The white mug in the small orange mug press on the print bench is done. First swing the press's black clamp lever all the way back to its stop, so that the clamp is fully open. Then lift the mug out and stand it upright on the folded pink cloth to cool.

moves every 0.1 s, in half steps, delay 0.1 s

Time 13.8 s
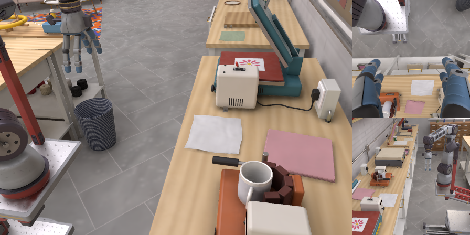C535 R421585458499600499519501598126t518426647i518574647m482574647r482426647e349516398

hold
B504500500
B514500500
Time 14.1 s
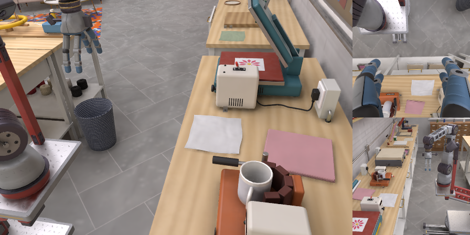C535 R421585458500600499519501598126t518426647i518574647m482574647r482426647e349516398

B527500500
B540500501
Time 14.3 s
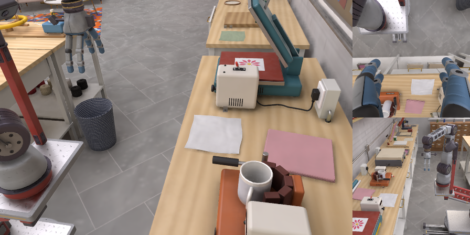C535 R425585458500600499519501598126t518426647i518574647m482574647r482426647e351516398

B551500501
B558500501
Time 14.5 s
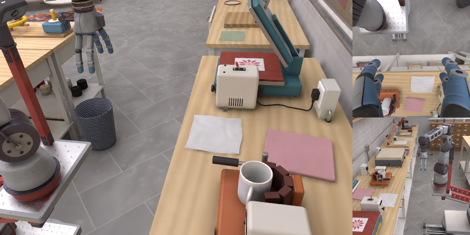C535 R437585456500600499518501598126t518426647i518574647m482574647r482426647e365516395

B561500501
B561500501
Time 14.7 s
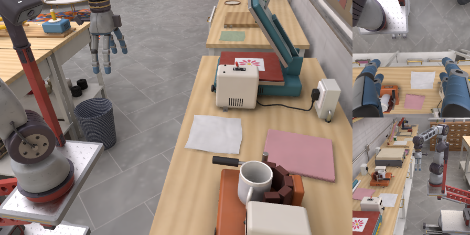C535 R447585454500600499518501598126t518426647i518574647m482574647r482426647e371516394

B558499501
B551499501
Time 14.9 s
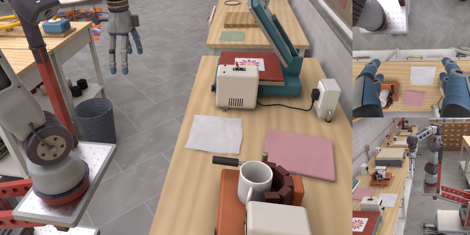C535 R463585451499600499518501598126t518426647i518574647m482574647r482426647e391516391

B542500501
B531500500
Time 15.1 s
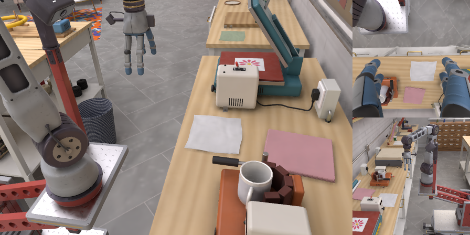C535 R473585449499600499518501598126t518426647i518574647m482574647r482426647e401516389

B518500500
hold
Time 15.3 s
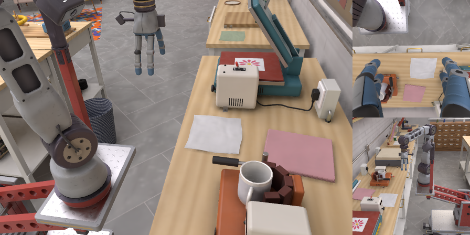C535 R477585448499600499518501598126t518426647i518574647m482574647r482426647e404516388

hold
hold
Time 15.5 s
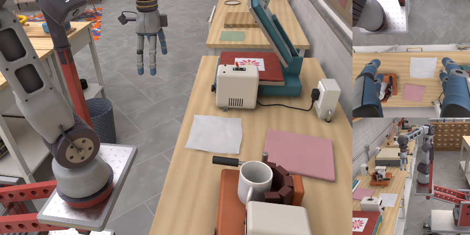C535 R477585448499600500518501598126t518426647i518574647m482574647r482426647e406516388

hold
hold
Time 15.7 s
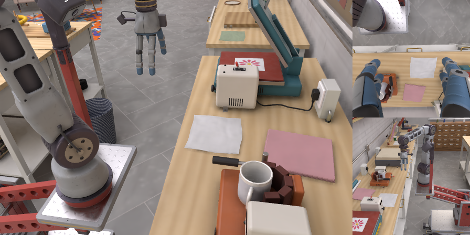C535 R477585448499600499518501598126t518426647i518574647m482574647r482426647e405516388

R511508490t500503500i500498500m500498500r500502500
R523516480t500506500i500494500m500494500r500506500
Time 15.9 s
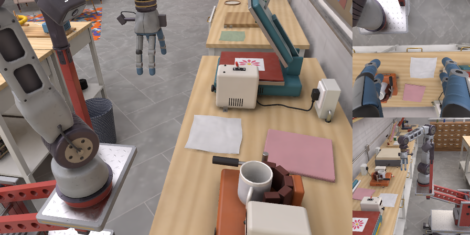C535 R477585448499600500518501598126t518426647i518574647m482574647r482426647e405516388

R538528467500502500500t500509500i500491500m500491500r500509500
R549536457t500510500i500489500m500489500r500511500
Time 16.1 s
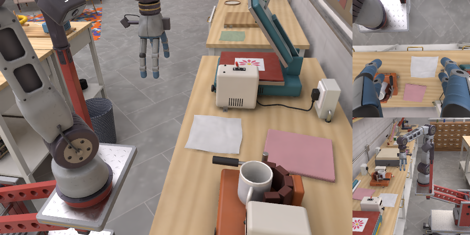C535 R482588444499600500518500598120t518432647i518568647m482568647r482432647e405515390

R560542451t500509500i500489500m500489500r500511500
R564546446499502498500t500507500i500489500m500489500r500511500
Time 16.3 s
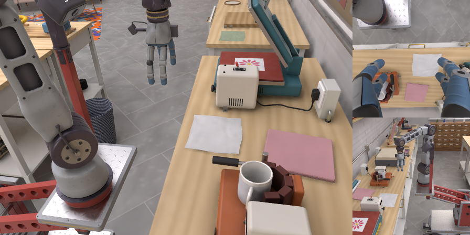C535 R488593439499600500519500598107t518438647i518561647m482561647r482439647e407515393

R566548443t500506500i500496500m500496500r500504500
R566548443499502498500t500505500i500496500m500496500r500504500
